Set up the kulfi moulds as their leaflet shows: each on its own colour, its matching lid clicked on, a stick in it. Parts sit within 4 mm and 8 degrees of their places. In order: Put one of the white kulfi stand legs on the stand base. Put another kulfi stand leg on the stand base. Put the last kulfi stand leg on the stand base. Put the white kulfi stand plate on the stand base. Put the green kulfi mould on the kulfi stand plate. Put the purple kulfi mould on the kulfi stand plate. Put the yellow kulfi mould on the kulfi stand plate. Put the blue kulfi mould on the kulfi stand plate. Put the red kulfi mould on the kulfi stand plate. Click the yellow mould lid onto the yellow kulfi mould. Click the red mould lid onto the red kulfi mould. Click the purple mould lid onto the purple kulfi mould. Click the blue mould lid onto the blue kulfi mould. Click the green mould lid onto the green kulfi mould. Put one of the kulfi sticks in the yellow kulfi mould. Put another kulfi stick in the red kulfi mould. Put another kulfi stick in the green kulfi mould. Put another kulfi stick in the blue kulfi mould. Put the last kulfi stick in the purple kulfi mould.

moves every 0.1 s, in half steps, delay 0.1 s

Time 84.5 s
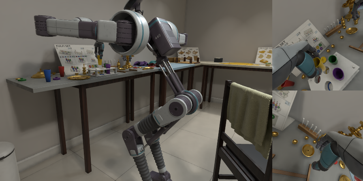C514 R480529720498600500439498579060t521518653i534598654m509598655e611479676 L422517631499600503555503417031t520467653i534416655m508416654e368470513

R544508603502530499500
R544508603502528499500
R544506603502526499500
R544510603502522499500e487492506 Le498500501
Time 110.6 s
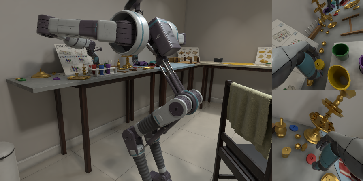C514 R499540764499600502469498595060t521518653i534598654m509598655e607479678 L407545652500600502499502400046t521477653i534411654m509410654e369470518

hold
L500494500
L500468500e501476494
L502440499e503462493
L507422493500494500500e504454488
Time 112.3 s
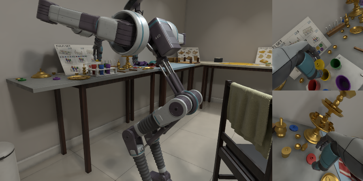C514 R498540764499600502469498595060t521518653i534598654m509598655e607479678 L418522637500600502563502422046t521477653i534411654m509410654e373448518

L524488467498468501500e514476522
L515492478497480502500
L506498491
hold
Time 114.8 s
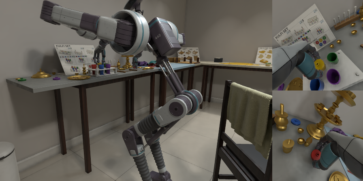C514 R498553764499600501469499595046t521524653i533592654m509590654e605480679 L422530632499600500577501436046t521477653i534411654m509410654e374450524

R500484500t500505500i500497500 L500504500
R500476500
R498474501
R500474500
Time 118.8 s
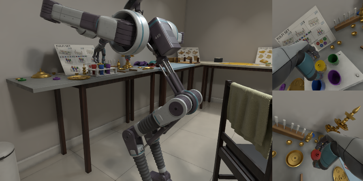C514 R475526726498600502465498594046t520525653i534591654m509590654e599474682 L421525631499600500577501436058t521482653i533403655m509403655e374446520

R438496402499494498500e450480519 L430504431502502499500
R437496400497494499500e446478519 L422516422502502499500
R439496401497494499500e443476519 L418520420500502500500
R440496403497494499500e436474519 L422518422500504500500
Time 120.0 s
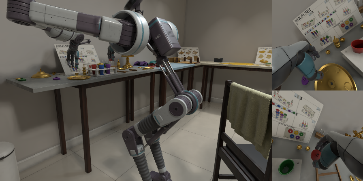C514 R438523665500600501453499588046t520525654i534591654m509590654e553459690 L373533585498600501572502431060t521483653i534402655m509402655e373463450

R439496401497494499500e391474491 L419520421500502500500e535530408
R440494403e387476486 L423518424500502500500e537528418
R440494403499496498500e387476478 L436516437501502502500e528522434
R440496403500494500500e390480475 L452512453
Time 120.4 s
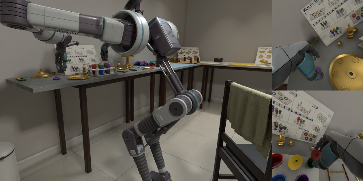C514 R426523644500600500450500587045t520525654i534591654m509590654e529453688 L357537570498600501571502429060t521483653i534402655m509402655e380468433

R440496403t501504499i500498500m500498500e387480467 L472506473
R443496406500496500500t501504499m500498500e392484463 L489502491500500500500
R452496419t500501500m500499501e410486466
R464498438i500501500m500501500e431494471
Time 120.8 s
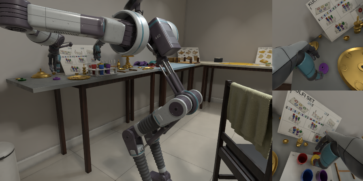C514 R414522624500600501447499585036t521531653i533588654m509587654e507450680 L352538565498600502570503429060t521483653i534402655m509402655e381470430

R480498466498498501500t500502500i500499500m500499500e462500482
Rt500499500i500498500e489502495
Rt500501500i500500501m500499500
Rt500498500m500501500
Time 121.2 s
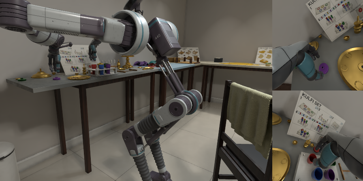C514 R410521618500600500447499585036t521531653i533587654m509587654e503450678 L352538565498600502570503429060t521483653i534402655m509402655e381470430

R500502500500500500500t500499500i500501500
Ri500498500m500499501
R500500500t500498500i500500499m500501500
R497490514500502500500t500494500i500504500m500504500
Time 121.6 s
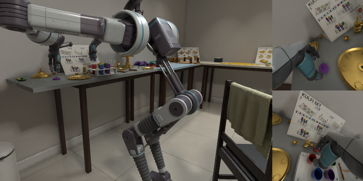C514 R410522618500600500447500585037t521530653i533587655m509587654e503450678 L352538565498600502570503429060t521483653i534402655m509402655e381470430

R489478531500506500500t500491500i500508500m500508500 L501502502
R482492553500516500500t500490500i500510500m500510500
R479520569501528502500e499512503
R476542576501536502500e488522501
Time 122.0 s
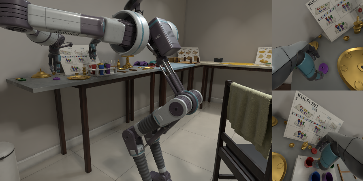C514 R408520626500600500453500589055t521521653i533596655m509596654e504451679 L352539565498600502570503429060t521483653i534402655m509402655e381470430

R475544574503538501500e483524499
R477550570503536501500e480530499
R479556569503532501500e479530497
R483560554503522501500
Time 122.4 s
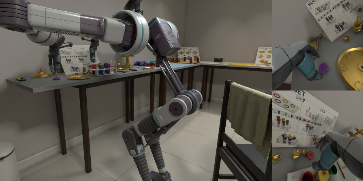C514 R403530641500600501478499598059t521518653i533598654m509598654e501456679 L352539565498600502570503429060t521483653i534402655m509402655e381470430

R489558531
R496542512501502502500
R499518503
R500502500
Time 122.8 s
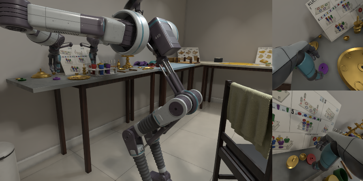C514 R401540647500600501485499599059t521518653i533598654m509598654e500461680 L352539565498600502570503429060t521483653i534402655m509402655e381469430

hold
hold
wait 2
L497500499
hold
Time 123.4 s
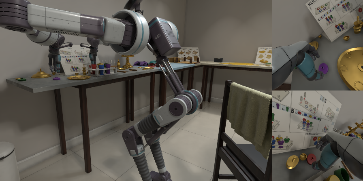C514 R401540647499600502485498599059t521518653i533598654m509598654e500461680 L352539565498600502570503429060t521483653i534402655m509402655e381469430

hold
hold
R500522500
R499542498e489520498
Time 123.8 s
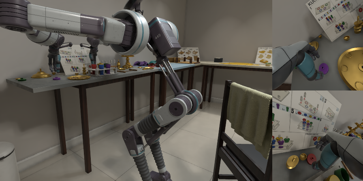C514 R400541647499600502485498599059t521518653i533598654m509598654e500462680 L352539565498600502570503429060t521483653i534402655m509402655e381469430

R500556500e489522498
R498552501t500503500i500498500m500499500
R500544500t500506500i500495500m500495500
R502536499t500510500i500492500m500492500
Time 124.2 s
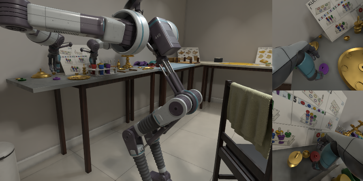C514 R400551647500600502485498599056t521521653i533596654m509597654e498467680 L352539565498600502570503429060t521483653i534402655m509402655e381469430

R500518500t500504500i500490500m500489500
Rt501503500i500495500m500496500
R501508502502500499500t501498500i500501500
R501506502t501502500i500500499
R501504502t501504500i500499500m500499500
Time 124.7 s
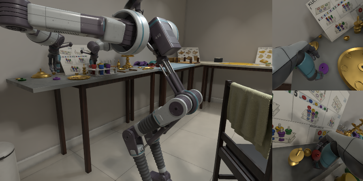C514 R400553647499600501485499599047t521523653i534591655m509590654e497468680 L352539565498600502570503429060t521483653i534402655m509402655e381469430

R501500502i500497500
R501496502
R498490501t500505500i500497500m500498500
R498482501m500497499
R500478500i499497499e502482499
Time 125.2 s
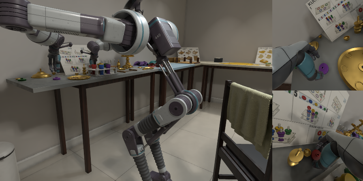C514 R400552647500600502485498599046t521524653i534591655m509590655e498468680 L352539565498600502570503429060t521483653i534402655m509402655e381469430

R500474500t500505499i499496499
R500474500
R500480500
hold
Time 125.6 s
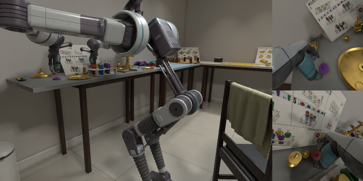C514 R400546647499600502485498599045t521524653i534590654m509589654e498465680 L352539565498600502570503429060t521483653i534402655m509402655e381470430

R500500500
hold
hold
hold
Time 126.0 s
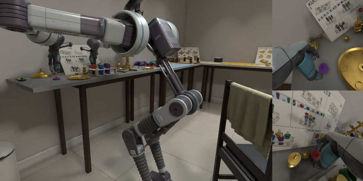C514 R400546647500600502485498599045t521524653i534590654m509589654e498465680 L352539565498600502570503429060t521483653i534402655m509402655e381470430

hold
R499500498
hold
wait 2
R501470497
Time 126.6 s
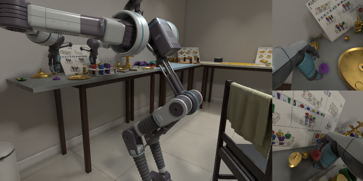C514 R400546647500600502485498599045t521524653i534590654m509589654e498465680 L352539565498600502570503429060t521483653i534402655m509402655e381470430

R499440491e505466497
R494420473500490500500e502454492
R493422449499478498500e498456489
R504438430499468498500e502464492
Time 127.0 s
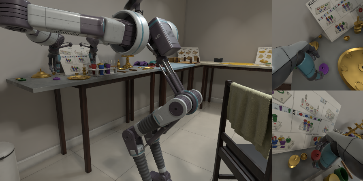C514 R400534643499600502480498598045t521524653i534590654m509589654e499457678 L352539565498600502570503429060t521483653i534402655m509402655e381470430

R519450423499464498500e511470498
R536468421498462497500e514478500
R540470423497464499500e517478501
R539476431497472499500e516480502
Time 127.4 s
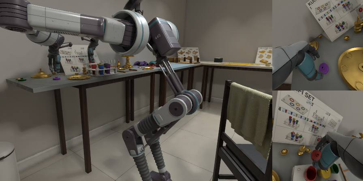C514 R404525627500600502456498590045t521524653i534590654m509589654e501451678 L352539565498600502570503429060t521483653i534402655m509402655e381469430

R533482445499480498500
R517490467499488498500
hold
R500502500
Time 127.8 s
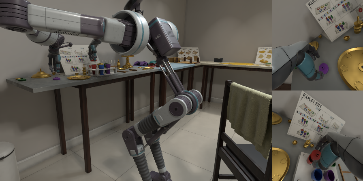C514 R410521617500600502445498583045t521524653i534590654m509589654e502449678 L352539565498600502570503429060t521483653i534402655m509402655e381470430

Rt499506499i500497500
R500502500 L500504500
R501516502498502504500 L502520499
R501532502497502507500 L502540499
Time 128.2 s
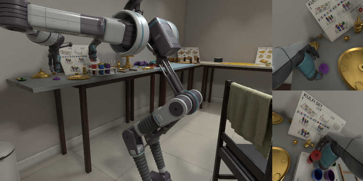C514 R410522618500600501445499583045t520524653i534590655m509589654e502450678 L352539565498600502570503429060t521483653i534402655m509402655e381470430

R502536503 L500554500
R499528503 L498554501t500498500i500502500m500502500
R499520503 L500546500t500495500i500505500m500506500
R500516500e498506501 L502532499t500491500i500509500m500509500
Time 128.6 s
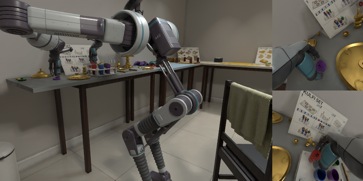C514 R410529618498600500445499584045t520524653i534590655m509589654e502455680 L352550565498600502570503429059t522482653i534403655m509403655e380474432

R500516500e498504501 L502516499t500489500i500505500m500506500e497498502
R500516500e499506503 Li500506500m500506500
R498512501e498504501 Lt500501500i500501500m500501500
Lt501498500i500503500m500504499
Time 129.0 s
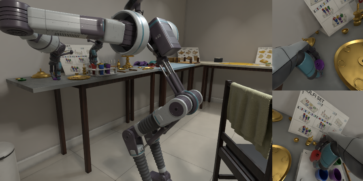C514 R410531618497600500445499584045t520524653i534590655m509589654e502456680 L352552565498600501570502429046t521476653i534410655m509409655e380473432

L497506499i500502499
Rt501505500 L497502499t501495500i500503500m500504499
L498498501m500504499
L498492501t500495499
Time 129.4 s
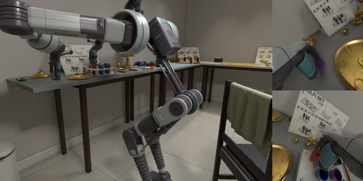C514 R410531618498600500445499584045t520524653i534590655m509589654e502455680 L352552565498600501570502429046t522478654i534411655m509410655e380473432

L500484500t500494499
L500476500
L498474501
L498474501
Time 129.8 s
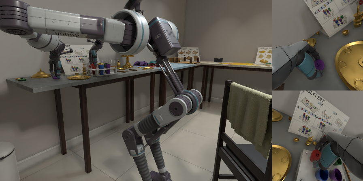C514 R410531618498600500445499584046t520524653i534590655m509589654e502455680 L352548565498600502570503429046t522477653i534411655m509411655e380472431

L500484500
hold
hold
Rt502506499m500499500 L498500501
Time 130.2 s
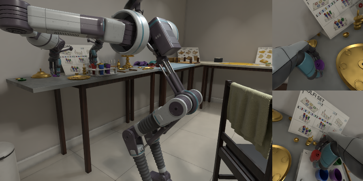C514 R410531618498600500445499584045t520524653i534590655m509589654e502455680 L352545565498600502570503429046t522477653i534411655m509411655e381472431

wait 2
Rt502513498i499494499m500495499
Rt503523496i499489498m500490498
Rt503531493i498485497m500487497
Ri498484496
Rm500486496
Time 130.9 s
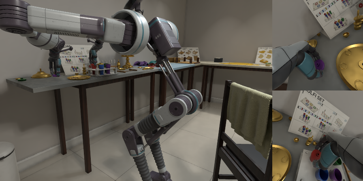C514 R410531618498600500445499584043t521526653i534590655m509589654e502455679 L352545565498600502570503429046t522477653i534411655m509411655e381471431

R500508500
R500510500t503530492
R500514500
R500518500
R500522500
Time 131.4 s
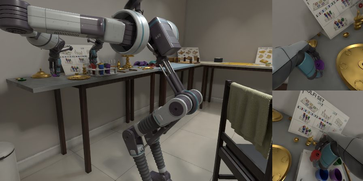C514 R410531618497600500445498584043t521526653i534589654m509588654e502456680 L352545565498600502570503429046t522477653i534411655m509411655e381471431

R500524500
R499524503
R499524503
hold
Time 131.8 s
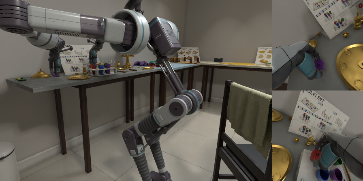C514 R410532618497600500445498584043t521525653i534589654m509588654e502456680 L352545565498600502570503429046t522477653i534411655m509411655e381471431

R501518502
R501508502
R498502501
hold
R500504500
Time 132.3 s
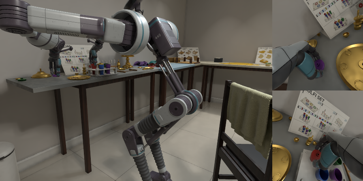C514 R410532618498600500445499584043t521525653i534589654m509588654e502456680 L352545565498600502570503429046t522477653i534411655m509411655e381472431

Lt499495499
hold
hold
R500502500t501515497i499493499m500493498
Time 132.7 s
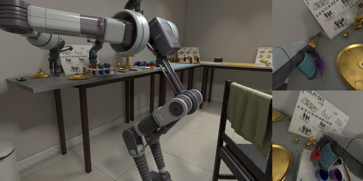C514 R410532618498600500445499584043t521525653i534589654m509588654e502456680 L352545565498600502570503429046t521477653i534412655m509411655e381471431

R500500500t500501500i500499500m500499500
Rt500499500i500501500m500501500
hold
Rt500500499i500501500m500501500
Ri500501500m500501500 L501496502
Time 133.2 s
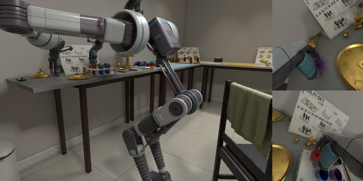C514 R410531618498600500445499584047t521523653i534591655m509590654e502456680 L352545565498600502570503429046t521477653i534412655m509411655e381471431

Rt500496500i500505500m500505500 L508472504
R501496502t500495501i499507500m500508500 L521446510500502500500
R501474502e510478501 L550440525500510500500
R501448502t501499500i499502500m500503500e512466497 L579454536499520498500e492476520
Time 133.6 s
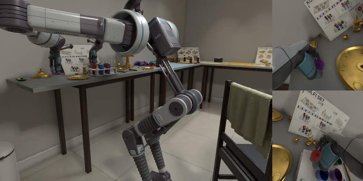C514 R410531618498600500445499584057t521519653i534596655m509596654e502455680 L355538566498600502570503428046t521477653i534412655m509411655e381470431

R499420503e519456497 L596468544499526498500e487472530
R502402511t501500500i500501500m500501500e528452498 L601480548500532500500e486478533
R507404536t500499500e550458507 L602486550500536500500e482482541
R512420566e573474519 L601486551499538498500e479480545
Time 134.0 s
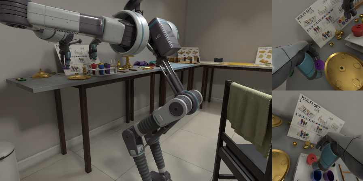C514 R410514620497600500445498584059t521518653i533597655m509598654e508446679 L375532575498600502554503416046t521477653i534412655m509411655e378465438

R518448593e585494528 L599486555499538498500e479478552
R523472607e589510530 L591486558499538498500e479478559
R524494613500502500500e589522530 L586488561501540497500e479476566
R524504613e586526525 L581488561501540497500e479474574
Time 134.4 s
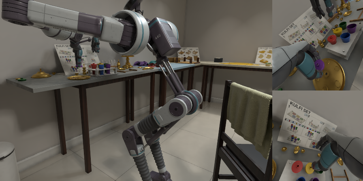C514 R414504639498600500445499584060t521518653i534598655m509598654e526447685 L395529586498600501529502404046t521477653i534412655m509411655e373460451

R524510613e582530523 L579486565501540497500
R524514613501502502500e577530519 L578486568501538497500
R526512615e574526514 L576486572501538497500t501495500i499502499m500503500
R524512613500502500500e567524511 L576484575500538500500
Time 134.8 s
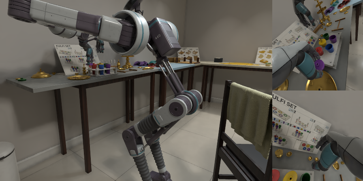C514 R419506662498600500447499584060t521518653i534598655m509598654e542452689 L411527599499600501501501400046t521477653i534412655m509411655e370454469

R524512613502502499500e559528509 L576484579500538500500
R524512613e555528507 L577484584502538499500
R524512613501504502500e551524505 L575486585501534497500
R524512613501504502500e544518502 L573486581501530497500
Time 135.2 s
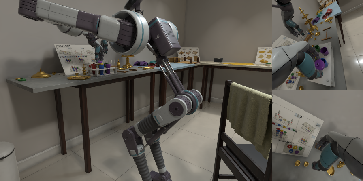C514 R424509686498600500447499585060t521518653i534598655m509598654e554458690 L428523616499600501474501403046t521478653i533412655m509411655e369450492

R523510612e542518501 L562488572502524499500
R526512612503502501500e534520501 L545492554502518499500
R526510612e527518501 L524494529
R523510612e520516501
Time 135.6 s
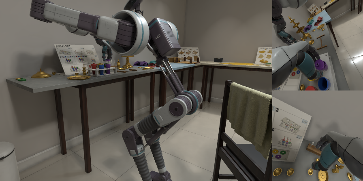C514 R429511709498600500449499586060t521518653i534598655m509598654e561461691 L439521629500600501459501409046t521477653i533412655m509411655e371450508

R522510610501502502500e517514501 L500500500
R523512612501504502500e510510501
R523512612
R524512613503502501500
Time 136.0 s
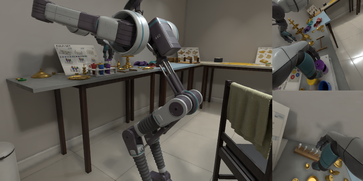C514 R434513733498600500450499587060t521518653i534598655m509598654e563464691 L440521629500600501459501409046t521477653i533412655m509411655e371450508

R524512613
R523512612503502501500e489508502
R524514609e481504503
R522518605503502501500e478506503
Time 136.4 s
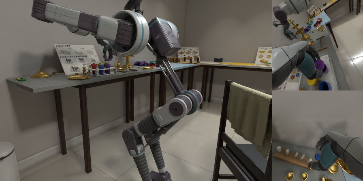C514 R439516756499600500451499587060t521518653i534598655m509598654e560466691 L440521629500600501459501409046t521477653i533412655m509411655e371450508

R520540592e474516505
R515554577
R509574554
R505580533
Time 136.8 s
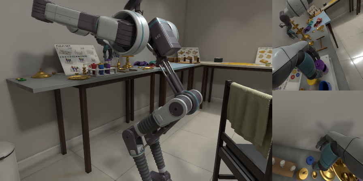C514 R443525774499600500452499588060t521518653i534598655m509598654e556470692 L440521629500600501459501409046t521477653i533412655m509411655e371450508

R500576514
R499564503
R499538498e498508501
hold
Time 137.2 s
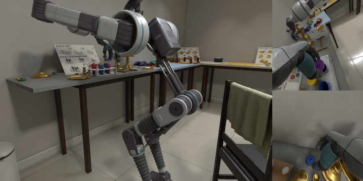C514 R443539777498600501452498588060t521518653i534598655m509598654e555475692 L440521629500600501459501409046t521477653i533412655m509411655e371450507

hold
hold
R500522500 L499518498
R500544500 L499532498
